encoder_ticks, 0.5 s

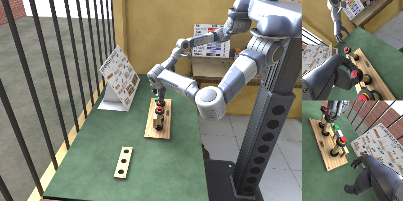R joints 83 61 -106 103 65 -46 -12, 442 -251 123, 0 0 -100, 82 58 0, 60, tips 15 9 124, 24 84 125, 6 84 126, -10 41 66, -21 39 59. L joints 38 63 -90 82 93 -61 -54, 465 48 149, 0 -2 -100, 1 100 -2, 18, tips 18 -31 124, 24 -65 125, 6 -63 124, -10 -42 56, -22 -42 51. Torso joints 680. Base. Camera 423 1048 776, 8 -84 -53, -99 -10 1
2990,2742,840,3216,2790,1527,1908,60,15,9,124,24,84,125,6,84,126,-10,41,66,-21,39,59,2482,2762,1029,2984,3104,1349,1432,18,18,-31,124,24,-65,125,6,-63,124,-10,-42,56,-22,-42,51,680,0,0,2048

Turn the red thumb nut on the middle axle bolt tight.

2992,2742,840,3218,2790,1527,1908,61,16,9,124,24,84,125,6,84,126,-10,41,66,-21,39,59,2420,2772,1065,2897,3178,1245,1247,3,13,-45,119,23,-56,123,6,-59,122,-10,-42,56,-22,-42,51,680,0,0,2048
